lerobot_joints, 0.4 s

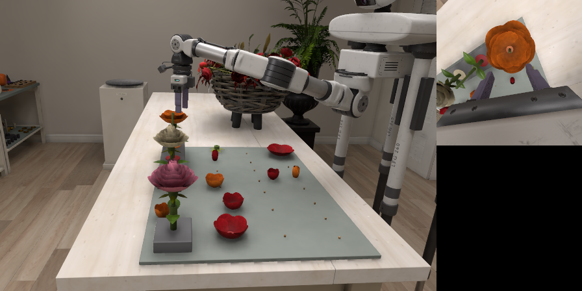R joints -18 107 87 69 -105 -99 -24, 819 -192 1100, 0 0 -100, -48 -88 0, 68. Torso joints 668. Base. Camera 1053 999 1381, -29 -90 -33, -96 29 4
{"j1.pos": -17.7, "j2.pos": 107.3, "j3.pos": 86.8, "j4.pos": 68.9, "j5.pos": -105.1, "j6.pos": -98.7, "j7.pos": -24.0, "grip.pos": 62, "t1.pos": 667.9, "forward.pos": 0.0, "left.pos": 0.0, "turn_left.pos": 0.0}

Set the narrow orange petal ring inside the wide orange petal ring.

{"j1.pos": -34.1, "j2.pos": 106.0, "j3.pos": 84.0, "j4.pos": 86.0, "j5.pos": -105.6, "j6.pos": -96.5, "j7.pos": -23.0, "grip.pos": 62, "t1.pos": 667.7, "forward.pos": 0.0, "left.pos": 0.0, "turn_left.pos": 0.0}
